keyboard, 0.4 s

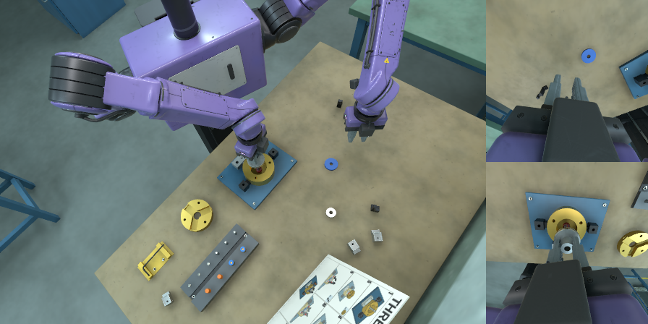R -81 768 375, 0 100 0, -46 0 -89, 23. L 219 764 415, 1 100 1, -100 1 2, 25. Base. Camera 898, -14 90 42, 99 15 0

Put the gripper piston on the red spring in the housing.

R> d1 f6 s2 e1 x7
